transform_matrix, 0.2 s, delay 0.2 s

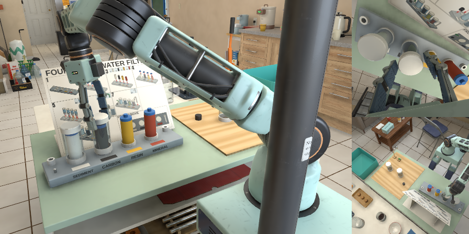R 507 255 147, -10 -10 -99, 71 -71 0, 68. Base. Camera -299 415 483, 81 -43 -39, -47 -88 -2
matrix: 0.701 0.707 -0.097 0.507 0.700 -0.707 -0.097 0.255 -0.137 0.000 -0.991 0.147; gripper: 0.068
base: 0.000 0.000 0.000

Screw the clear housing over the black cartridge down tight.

matrix: 0.177 0.984 -0.015 0.507 0.978 -0.177 -0.108 0.254 -0.109 0.005 -0.994 0.148
